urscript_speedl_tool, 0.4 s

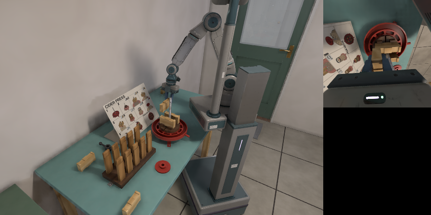R 55 664 1154, -10 98 -17, 84 -1 -54, 26. Base. Camera 894, 1 53 85, 100 -1 0

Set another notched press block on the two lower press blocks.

speedl(in_tool([-0.023, 0.027, 0.053, 0.00, 0.00, 0.00]), a=5)
rq_move(255)
set_base([0.000, 0.000, 0.000])
